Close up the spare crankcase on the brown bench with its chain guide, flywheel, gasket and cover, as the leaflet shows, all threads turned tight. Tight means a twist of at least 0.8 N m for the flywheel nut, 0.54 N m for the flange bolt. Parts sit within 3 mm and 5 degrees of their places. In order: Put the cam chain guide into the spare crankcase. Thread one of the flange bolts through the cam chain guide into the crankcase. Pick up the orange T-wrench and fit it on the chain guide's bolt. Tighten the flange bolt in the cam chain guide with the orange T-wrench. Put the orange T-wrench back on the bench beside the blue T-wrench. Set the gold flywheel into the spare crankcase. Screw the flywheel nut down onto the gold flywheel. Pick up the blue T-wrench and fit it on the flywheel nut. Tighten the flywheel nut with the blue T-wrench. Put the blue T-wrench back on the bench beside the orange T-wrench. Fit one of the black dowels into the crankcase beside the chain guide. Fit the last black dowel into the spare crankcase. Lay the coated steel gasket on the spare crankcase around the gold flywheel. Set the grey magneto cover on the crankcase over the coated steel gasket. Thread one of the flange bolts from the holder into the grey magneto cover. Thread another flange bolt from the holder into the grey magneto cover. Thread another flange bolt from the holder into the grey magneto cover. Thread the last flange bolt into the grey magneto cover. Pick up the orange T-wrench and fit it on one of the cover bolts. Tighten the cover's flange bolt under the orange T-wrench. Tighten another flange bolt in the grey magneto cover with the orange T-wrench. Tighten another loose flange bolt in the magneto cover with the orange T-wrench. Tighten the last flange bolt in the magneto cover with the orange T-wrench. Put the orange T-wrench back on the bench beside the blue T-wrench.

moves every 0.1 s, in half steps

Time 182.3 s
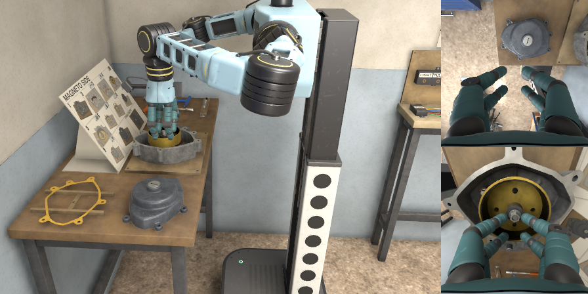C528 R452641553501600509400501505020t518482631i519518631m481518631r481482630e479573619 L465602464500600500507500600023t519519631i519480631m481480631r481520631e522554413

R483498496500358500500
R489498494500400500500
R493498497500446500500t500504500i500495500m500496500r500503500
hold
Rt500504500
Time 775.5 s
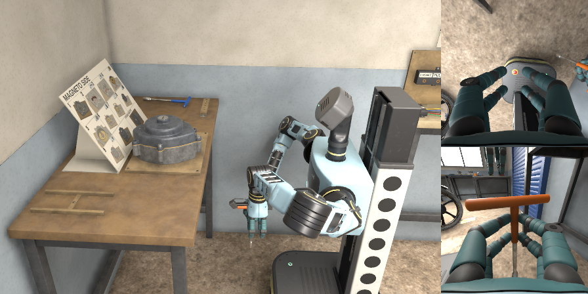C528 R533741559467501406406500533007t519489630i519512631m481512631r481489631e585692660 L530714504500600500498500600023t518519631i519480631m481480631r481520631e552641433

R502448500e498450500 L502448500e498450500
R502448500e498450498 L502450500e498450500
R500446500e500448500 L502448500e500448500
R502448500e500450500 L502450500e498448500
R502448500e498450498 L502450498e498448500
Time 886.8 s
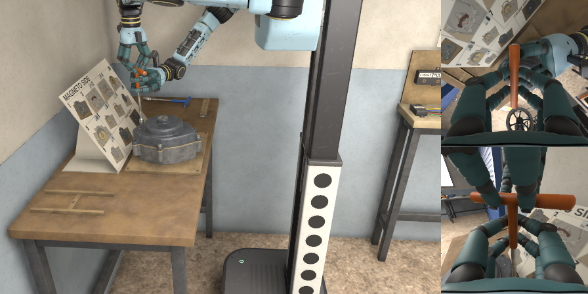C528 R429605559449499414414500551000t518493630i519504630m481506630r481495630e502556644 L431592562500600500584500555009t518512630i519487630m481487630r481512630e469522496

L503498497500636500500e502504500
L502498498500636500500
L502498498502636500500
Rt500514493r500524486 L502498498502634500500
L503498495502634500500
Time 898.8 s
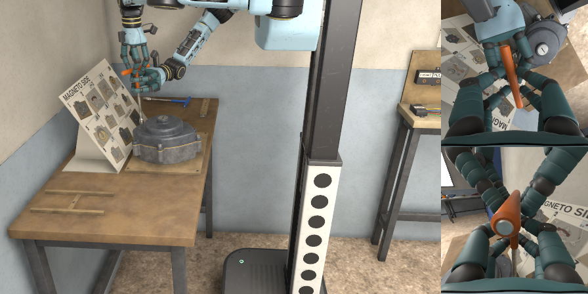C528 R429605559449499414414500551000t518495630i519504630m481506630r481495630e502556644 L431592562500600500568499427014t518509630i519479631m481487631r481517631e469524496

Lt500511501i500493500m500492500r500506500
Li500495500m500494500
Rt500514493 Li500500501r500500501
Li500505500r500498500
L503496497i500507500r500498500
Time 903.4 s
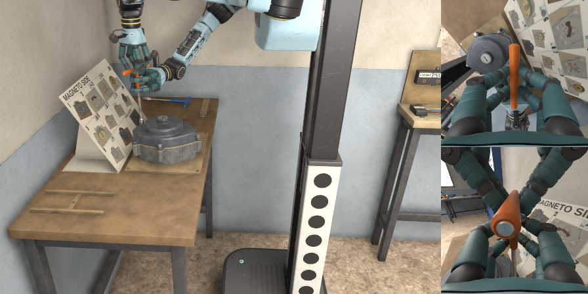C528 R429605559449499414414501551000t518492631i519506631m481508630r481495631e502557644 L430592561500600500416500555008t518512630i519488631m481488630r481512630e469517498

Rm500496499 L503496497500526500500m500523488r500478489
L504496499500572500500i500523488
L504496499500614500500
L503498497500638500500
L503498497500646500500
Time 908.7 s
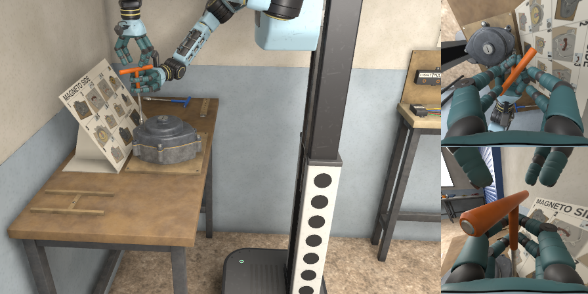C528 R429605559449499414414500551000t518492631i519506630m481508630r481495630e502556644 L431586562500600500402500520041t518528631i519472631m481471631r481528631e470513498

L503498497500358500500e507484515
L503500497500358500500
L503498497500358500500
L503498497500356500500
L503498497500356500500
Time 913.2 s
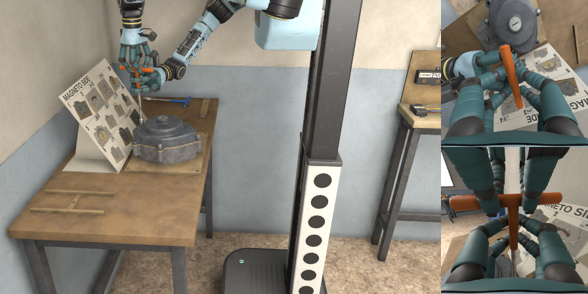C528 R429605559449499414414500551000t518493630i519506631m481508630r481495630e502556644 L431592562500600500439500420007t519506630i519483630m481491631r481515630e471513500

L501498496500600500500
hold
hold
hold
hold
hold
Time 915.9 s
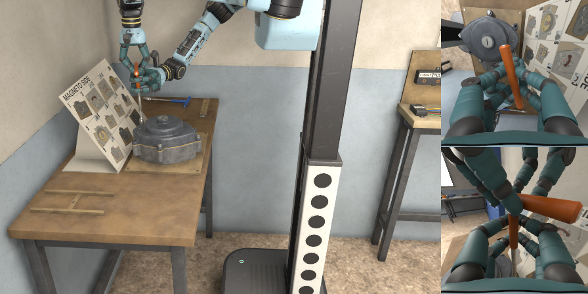C528 R429605559449499414414500551000t518492630i519506630m481508630r481495630e502556644 L431592562500600499400500506007t519506630i519483630m481491631r481515630e470517499

L504498499502578500500
Rt500502499 L504498499502594500500
L504498499502582502500
L503496497500552502500
hold
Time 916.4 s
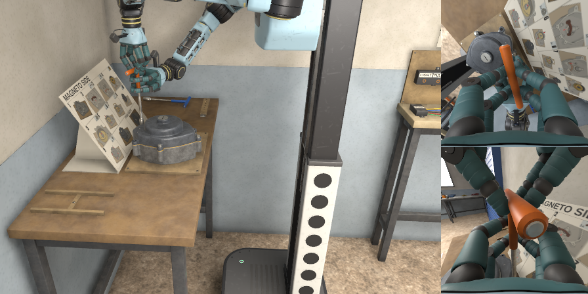C528 R429605559449499414414500551000t518493630i519506630m481508630r481495630e502556644 L431592562500600500417500556007t519506630i519483630m481491631r481515630e469518498

hold
hold
hold
L502498498502532500500
L503498497502564500500
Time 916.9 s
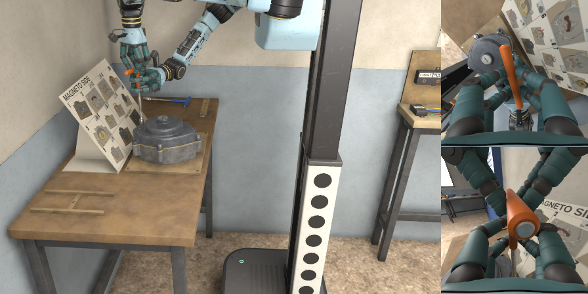C528 R429605559449499414414500551000t518493630i519506630m481508630r481495630e502556644 L431592562500600500420500560007t519506630i519483630m481491631r481515630e469518498

Ri500496499 L503498497502590500500
L504498499500594502500i501532483m500536473r500466479
L504496499500568502500
Ri500496498
hold
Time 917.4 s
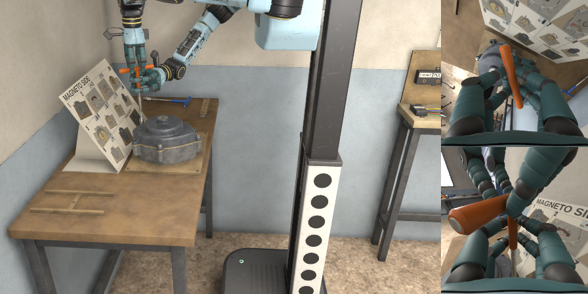C528 R429605559449499414414500551000t518493630i519505631m481508630r481495630e502556644 L431592562500600500463500593007t519506630i519483630m481492631r481515630e469519498

hold
hold
L503496497502534500500
L503498497502566500500
L503498497502592500500
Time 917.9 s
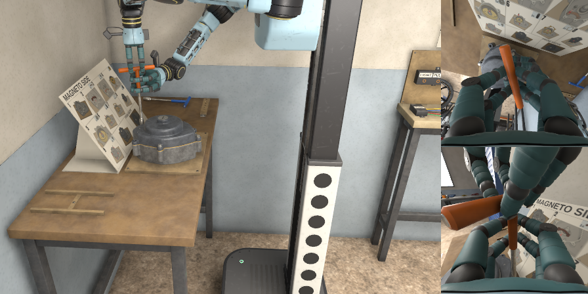C528 R429605559449499414414500551000t518492630i519505630m481508630r481495630e502556644 L431592562500600500478500598007t519506630i519483630m481492631r481515630e469520497

L503498497500592500500
L503498497500568500500
hold
hold
hold
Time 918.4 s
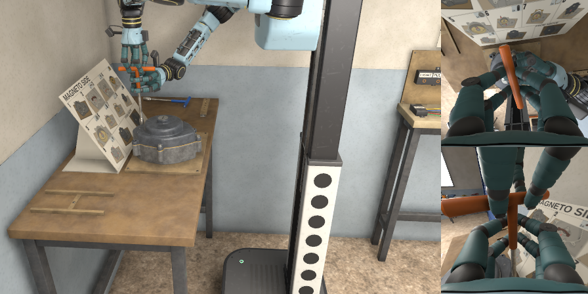C528 R429605559449499414414500551000t518492630i519505630m481508630r481495630e502556644 L431592562500600500521500598007t519506630i519483630m481492631r481515630e469521497

hold
Ri500497499
Lt499481489i501532482r501466478
L503498497
Ri500497498
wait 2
L503498497502534500500
L503498497502568500500
L505498497502594500500
L505498497500596500500
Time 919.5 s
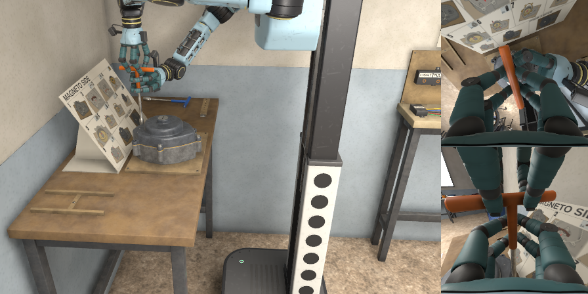C528 R429605559449499414414500551000t518493630i519506630m481508630r481495630e502556644 L431592562500600500549500587008t518506630i519483630m481492631r481515630e469522497

L503498497500568500500
L503498497500538500500
hold
hold
hold
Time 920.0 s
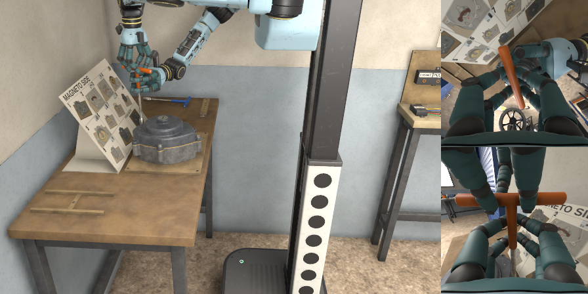C528 R429605559449499414414500551000t518493630i519506630m481508630r481494630e502556644 L431592562500600500572500570008t518506630i519482630m481493630r481516631e469522496

L503498497500524500500
L503498497500546500500
L503498497500562500500
L503498497502564500500i501533482m501534474r501464477e500498502
L503498497502548500500
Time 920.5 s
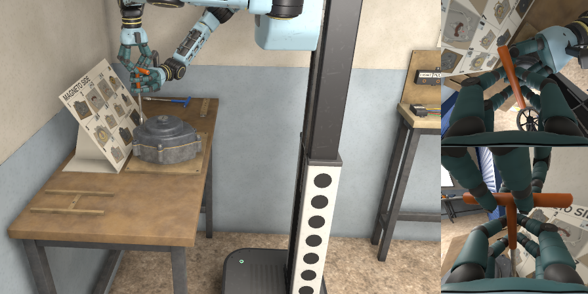C528 R429605559449499414414500551000t518493630i519506630m481508630r481494630e502556644 L431592562500600500588500547008t518506630i519482630m481493630r481517631e469522496

hold
Lm501533475r501463477
Ri500496499
Rm500496499r500505499
hold
Rr500505498 L503498497500508500500
L503498497500514500500
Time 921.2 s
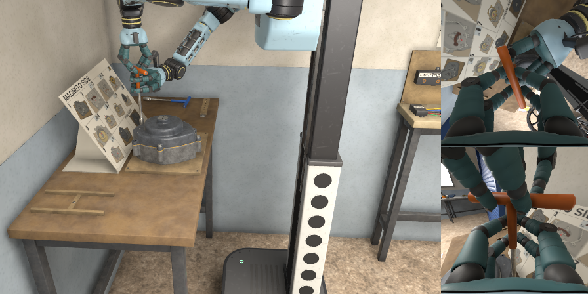C528 R429605559449499414414500551000t518493630i519506631m481507631r481494631e502556644 L431592562500600500593499538008t518506630i519482630m481494630r481517631e469522496

L503498497500518500500
L503498497500522500500
L503498497500520500500
hold
Rt500504498i500493496m500493496r500508496
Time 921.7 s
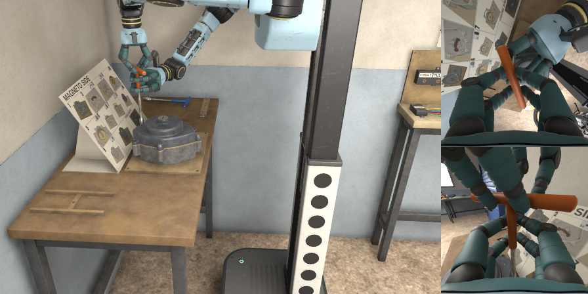C528 R429605559449499414414500551000t518493630i519506631m481507631r481494631e502556644 L431592562501600500596499529008t518506630i519482630m481494630r481517631e469522496

Rt500510495i500484491m500484492r500517491
Rt500515493i500477487m500477487r500524486
Ri500478487 Lt500482490i501534481m501532476r501463476
L503498497500502500500
Rt500515493i500478487 L503498497500482500500
L503498497500460500500
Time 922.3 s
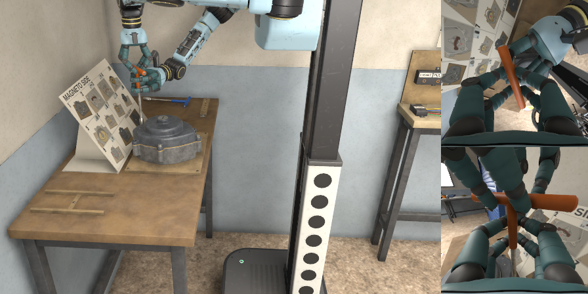C528 R429605559449499414414501551000t518494630i519504630m481506630r481495631e502556644 L431592562501600500594499535008t519506630i519483630m481493630r481516630e469522496

L504498499500444500500
L503498497500440500500i501532482
L503498497500456500500
L503496497500476500500
L503494497
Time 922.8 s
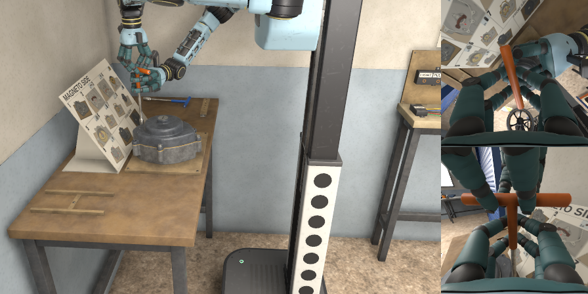C528 R429605559449499414414501551000t518494630i519504630m481506630r481495631e502556644 L431592562500600500578500562007t519507630i519483630m481492630r481516630e469522496

L503490497
L503486497
L503484497
L503482497
L503484495
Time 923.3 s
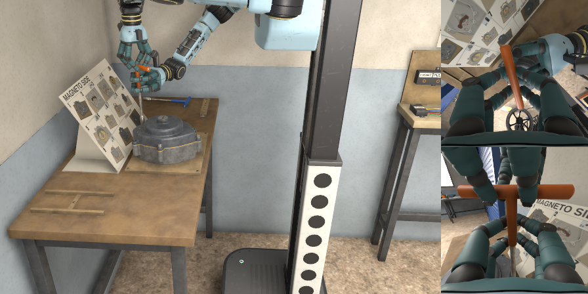C528 R429605559449499414414501551000t518494630i519505630m481506630r481496630e502556644 L431590562500600500578499563007t519507630i519483630m481492630r481516630e469520496

L503488495
Rt500512494i500480489m500481490r500521489 L503490495
Rt500514493i500478488m500479489r500523487
Ri500477487m500478488r500523486
Rr500523486
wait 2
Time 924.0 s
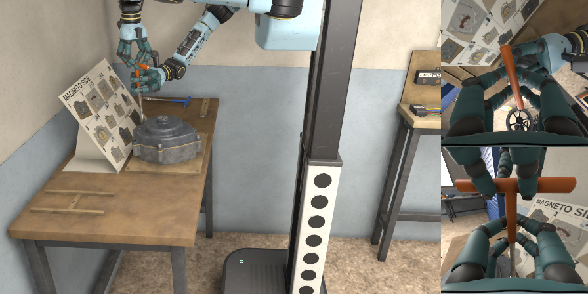C528 R429605559449499414414500551000t518494630i519504631m481506630r481496631e502556644 L431589562500600500578499563007t519507630i519483630m481492630r481516630e469520496

Rt500512494i500481489m500481489r500520488 L503498497500462500500
Rt500502498i500494495m500493495r500506495 L503498497500432500500
Rt500491501i500509500m500508500r500490500 L503498497500436500500
Rt500487501i500515501m500513501r500485501 L503496497500462500500
R507494503r500487501
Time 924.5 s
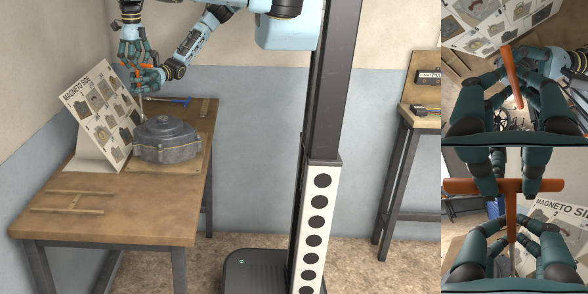C528 R429605559449499414414500551007t518487631i519510630m481511630r481489631e502556644 L431589562500600500554499584007t519507630i519483630m481492630r481515630e469519496

R510488508502502500500
R513482512i500504500r500496500
R513480513502504500500m500502500
R513480513
R511484512
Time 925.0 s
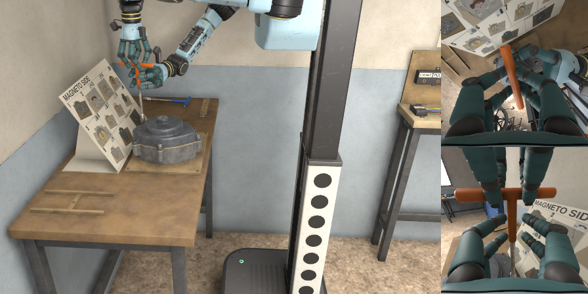C528 R430603561448500415415500552022t518481631i519519631m481519631r481481631e505554647 L431589562500600500553499585007t519507630i519483630m481492630r481515630e469519496

R508488508502502500500
hold
hold
hold
hold
R508492498498500500500
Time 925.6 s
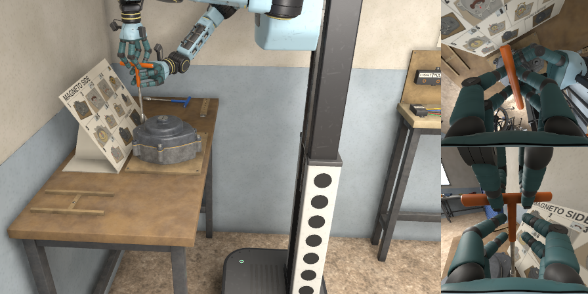C528 R431601563447501415415500553022t518481631i519519631m481520631r481480631e506553649 L431589562500600500553499585007t519507630i519483630m481492630r481515630e469519496

R513488501498500498500
R513488501
hold
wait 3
R503498495
R505498495500500498500t500505500i500495500m500495500r500506500
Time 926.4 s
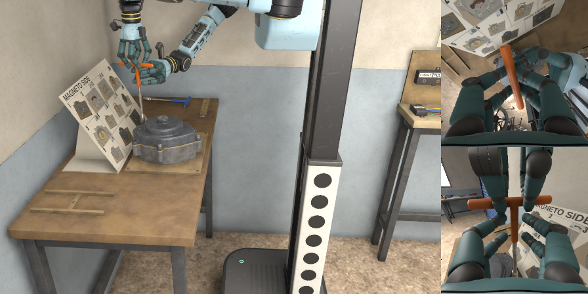C528 R433600563447501415415501553022t518481631i519519631m481520631r481480631e507552650 L431589562500600500553499585007t519507630i519483630m481492630r481515630e469519496

hold
Rt500506500i500495500m500495500r500506500
Rt500506500i500495500m500495500r500506500
Rt500506500i500495500m500495500r500506500
Rt500503500i500499500m500499500r500506500
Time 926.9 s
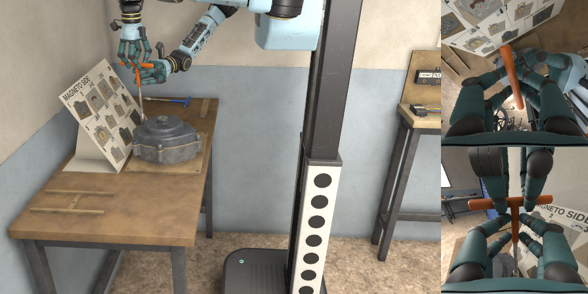C528 R433600563447501415415502553010t518488632i519514632m481514632r481488632e508552650 L431589562500600500553499585007t519507630i519483630m481492630r481515630e469519496

Rt500503498i500495498m500495498r500505498
Rt500509496i500486494m500486494r500512494
Rt500514493i500478489m500477489r500520489
Rt500515493i500476488m500476488r500522488 Lt499480489i501531482m501534476r501464477
Li501531482m501534476r501464477
Li501531482m501534476r501464477
Li501531483m501534476r501465478
Li501531483m501534476r501465478
Li501531483m501534476r501465478
Li501531483m501534476r501465478
Li501531483m501534476r501465478
Rt500507497i500488495m500488495r500511495 Li501531483m501534476r501465478
Rt500501500i500501500m500499500r500499500 Li501531483m501534476r501465478
Rt500498500i500502500m500502500r500498500 Li501531483m501534476r501465478
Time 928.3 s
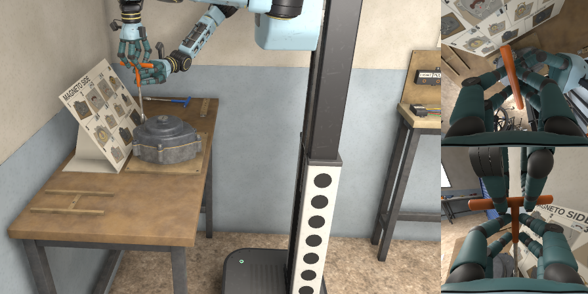C528 R433600563447501415415502553009t518489631i519514631m481514631r481489631e508552650 L431589562500600500553499585007t518507630i519483630m481492631r481515630e469519496

Rt500496500i500504500m500504500r500496500 Li501531483m501534476r501465478
Li501531483m501534476r501465478
Rr500498500 Li501531483m501534476r501465478
Ri500499500m500499500r500498500 Li501531483m501534476r501465478
Rt500499500i500499500m500499500r500498500 Li501531483m501534476r501465478
R501498496t500499500 Li501531483m501534476r501465478
R499498496 Li501531483m501534476r501465478
R499498494t500505500i500495500m500495500r500505500 Li501531483m501534476r501465478
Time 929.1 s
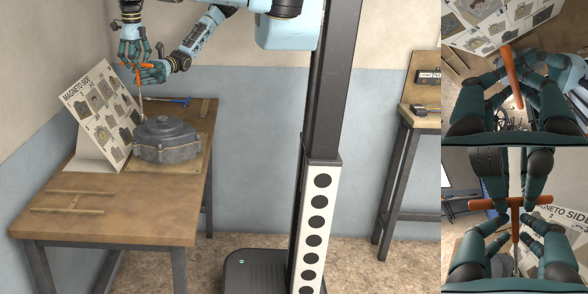C528 R433600563447501415415502553015t518484631i519516631m481516631r481484631e507552650 L431589562500600500553499585007t518507630i519483630m481492631r481515630e469519496

Rt500505500 Li501531483m501534476r501465478
Rt500505500i500495500m500495500r500505500 Li501531483m501534476r501465478
Rt500499500i500500499m500500499 Li501531483m501534476r501465478
Rt500506497i500491496m500491496r500509496 Li501531483m501534476r501465478
Rt500511495i500483492m500482492r500517492 Li501531483m501534476r501465478
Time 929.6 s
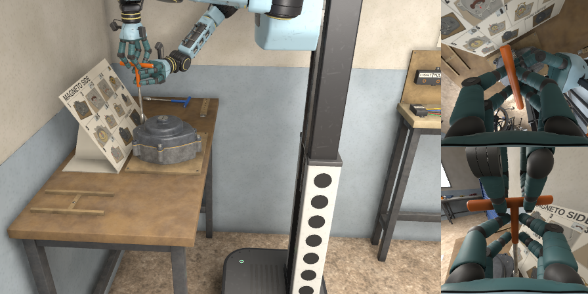C528 R432600563447501415415502553009t518487631i519513631m481514631r481488631e507552650 L431589562500600500553499585007t518507630i519483630m481492631r481515630e469519496

Rt500515492i500477488m500476488r500522488 Li501531483m501534476r501465478
Rt500514494i500478489m500477489 Li501531483m501534476r501465478
Rt500514494 Li501531483m501534476r501465478
Li501532483m501534476r501465478
Li501532483m501534476r501465478
Li501531483m501534476r501465478
Li501531482m501534476r501465478
hold
L503500497t500485492i501525488m501527483r501472485
Lt500495498i500509497m500510496r500490496
L503498497t500501500i500499500m500499500r500501500
Lt500503500i500497500m500497500r500503500
Lt500505500i500495500m500495500r500504500
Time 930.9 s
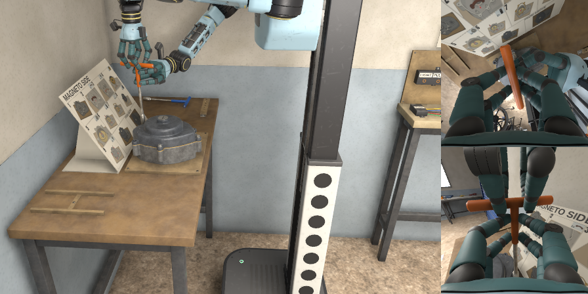C528 R432600563447501415415502553007t518489630i519512630m481512631r481489631e507552650 L431589562500600500553499585011t518509631i519482631m481490631r481517630e469519496

Lt500511500i500493500m500489499r500507500
Lm500491500r500507501
Lt500506500i500499500m500494500r500502500
Li500504500r500497500
L503496497i500505500
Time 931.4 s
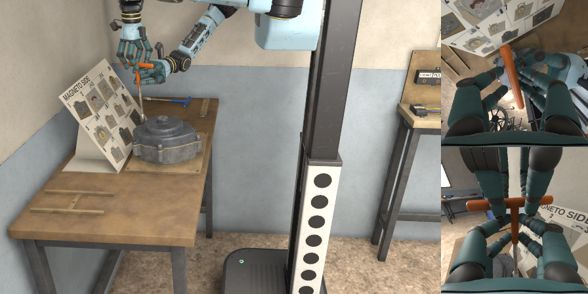C528 R432600563447501415415502553007t518489630i519512630m481512631r481489631e507552650 L431589562500600500553499585027t518520631i519476631m481481631r481523631e469519496

L503490497
L503472497
L503454495
L508444480500498500500
L515442458500494500500
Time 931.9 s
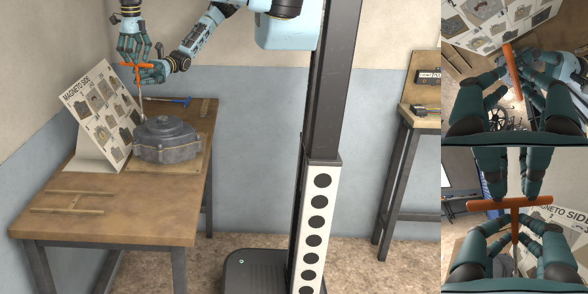C528 R432600563447501415415502553007t518489630i519512630m481512631r481489631e507552650 L431584562500600501553499585024t518520631i519480631m481481631r481520630e469516495

R503492497 L527448427500490500500
R503486497 L537454398500484500500
R503474497 L546464373500480500500e510458371
R503468497 L551470358500478500500e524462358
R503472497 L555478349500478498500e536472357
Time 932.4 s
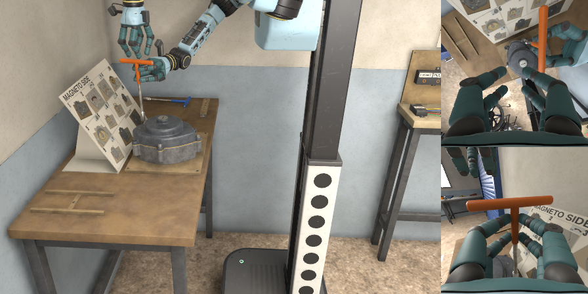C528 R432597563447501415415502553007t518489630i519512630m481512631r481489631e508551651 L438573541499600501543499590024t518520631i519480631m481481631r481520630e470507471

L556482346497478497500
L558488346497478497500
L556490346498478498500
R502498498 L556492346498478498500
L556494346500478498500
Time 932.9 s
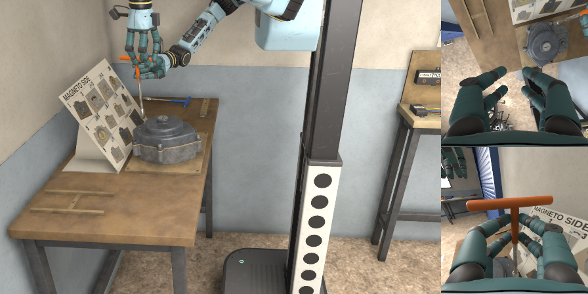C528 R432595563447501415415502553007t518489630i519512630m481512631r481489631e508550652 L449570509499600501528499596024t518520631i519480631m481481631r481520630e484506440

L558496346499478496500e610532386
L557498350497478497500e618540396
L555500359497480497500e618550415
L551500370498480498500e616560431
L546502385498484498500e606558450
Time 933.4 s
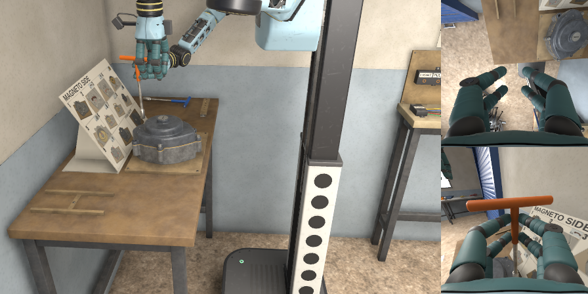C528 R433595562447501415415502553007t518489630i519512630m481512631r481489631e508550652 L460570478499600502513499599024t518520631i519480631m481481631r481520630e509515418

L538502404498488498500
L527502437498492498500
hold
hold
hold
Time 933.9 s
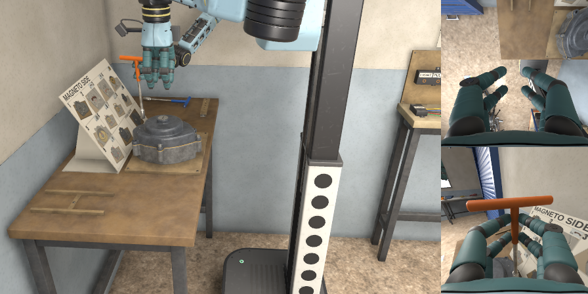C528 R433595562447501415415502553007t518489630i519512630m481512631r481489631e508550652 L465570465499600501507499600024t518520631i519480631m481481631r481520630e522523414

L502500500
hold
hold
hold
hold
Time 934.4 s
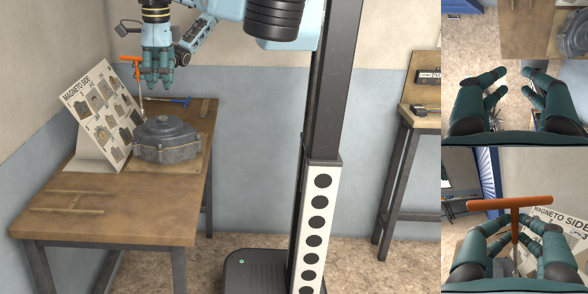C528 R433595562447501415415502553007t518489630i519512630m481512631r481489631e508550652 L465570465500600501507499600024t518520631i519480631m481481631r481520630e522523414

hold
R504486528
R506474554
R516466581
R525462593 L505498503
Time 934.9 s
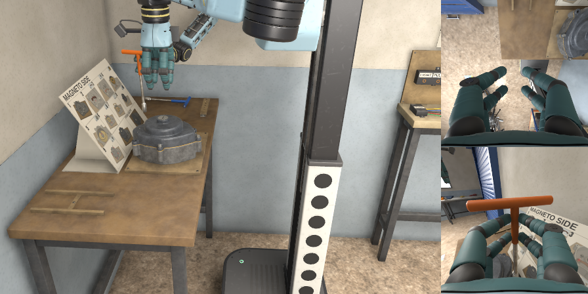C528 R434591571447501416416502554007t518489630i519512630m481512631r481489631e511546655 L465570465500600501507499600024t518520631i519480631m481481631r481520630e522523414

R539462602
R550464606
R558466604
R558472598
R546480588
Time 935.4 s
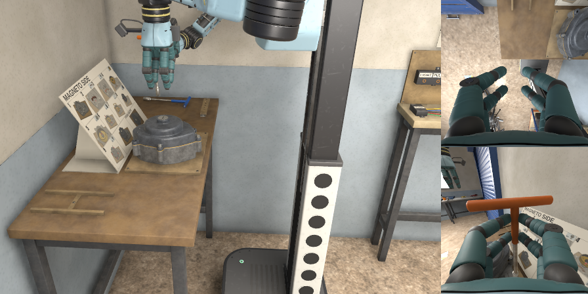C528 R443585591446501416416502554007t518489630i519512630m481512631r481489631e526536664 L465570466500600501507500600024t518520631i519480631m481481631r481520630e521522414

R524490583500502500500
R483502580512516497500
R444512580523534493500
R410520583532548489500
R391526592536554486500
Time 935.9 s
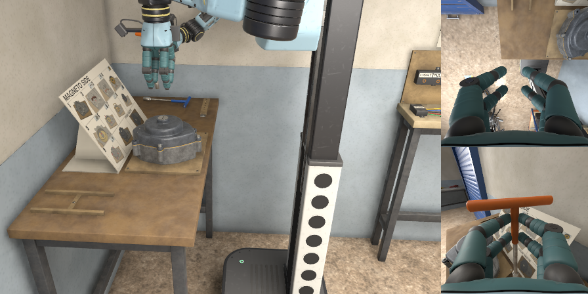C528 R435586611432514428427498569007t518489630i519512630m481512631r481489631e533533666 L465570466500600500507500600024t518520631i519480631m481481631r481520630e521522414

R385526601537558482500
R389526608536560478500e464494494
R399522616533562472500e468496493
R412520622532564468500
R431516622529564463500
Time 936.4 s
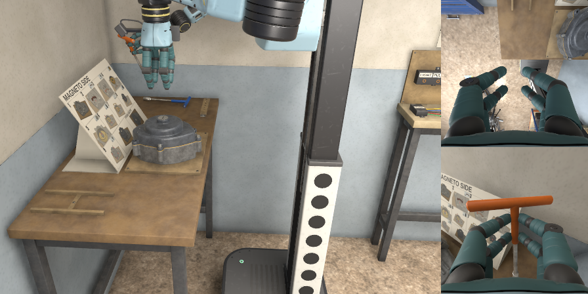C528 R412593635414541469461488591007t518489630i519512630m481512631r481489631e526533665 L465570466500600500507500600024t518520631i519480631m481481631r481520630e521523414

R448514618524562458500
R469512609518558453500
R485512600514556450500
R506510583508552445500
R523506567503548440500
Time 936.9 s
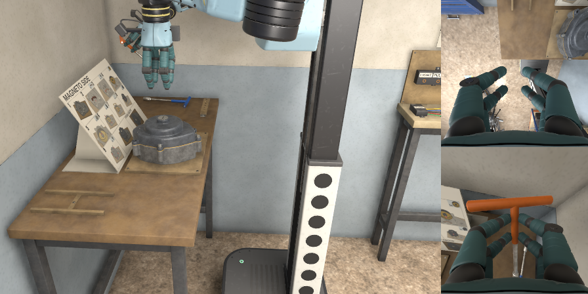C528 R407597658430571508496485599007t518489630i519512630m481512631r481489631e518532662 L465570466500600500507500600024t518520631i519480631m481481631r481520630e522523414

R540502544496542435500
R555498525489538433500
R568492501483530432500
R574484484479524431500
R577476469472516430500
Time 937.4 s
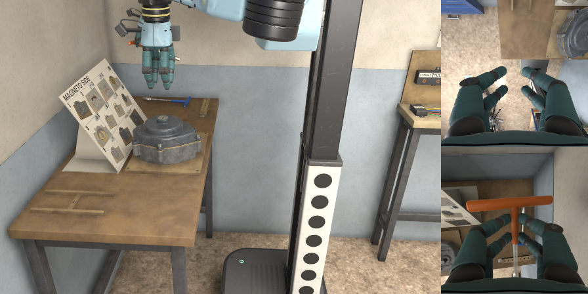C528 R420597662474596512514492599007t518489630i519512630m481512631r481489631e510529659 L465570466500600500507500600024t518520631i519480631m481481631r481520630e522523414

R574472463471510433500
R556476467477504452500
R536482476486502472500
R520490487
Rt500513495
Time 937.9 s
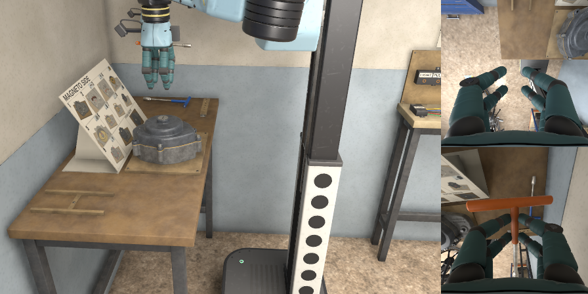C528 R429593657501600500516500599007t518489630i519512630m481512631r481489631e505527656 L465570466500600500507500600024t518520631i519480631m481481631r481520630e522523414

hold
hold
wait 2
R503502497 L502504500
R503512497e498512498 L504514499e496510501
R504524499e498526498 L504526499e496524501
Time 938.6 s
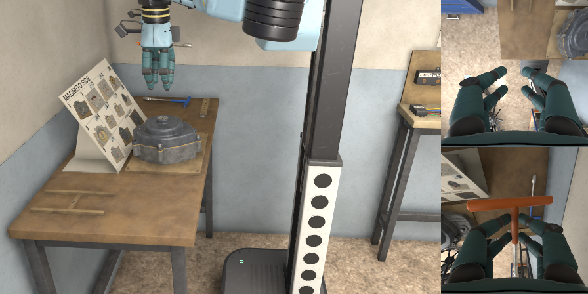C528 R429594657501600500516500599007t518489631i519512630m481512631r481489631e505528656 L465571466500600500507500600024t518520631i519480631m481481631r481520630e522523414

R504536499e498538498 L504538499e496538501
R502546500e498546498 L502548500e496546501
R502558500e495554497 L502560500e496550501
R502556500e495554497 L502558498e496550501
R502552500e498552498 L502554498e496550501
